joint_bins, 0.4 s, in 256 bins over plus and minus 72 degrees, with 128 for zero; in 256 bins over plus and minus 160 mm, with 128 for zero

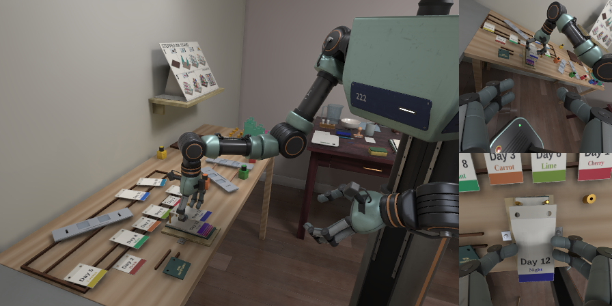R joints 21 3 75 1 -96 131, 532 -270 64, 0 -4 -100, -66 -75 3, 47, tips 0 -34 132, 12 29 130, -12 32 131. L joints -30 13 139 61 -71 66, 329 76 250, 36 -79 -50, -67 -59 45, 67, tips 0 43 142, 12 -41 143, -12 -41 143. Torso joints 833. Base. Camera 723 514 615, -34 -86 -39, -93 35 5

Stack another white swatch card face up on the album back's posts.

135 131 116 133 129 127 90 128 128 128 128 128 128 128 128 128 128 128 128 128 128 128 135 128 128 128 128 128 128 128 128 128 128 128 128 128
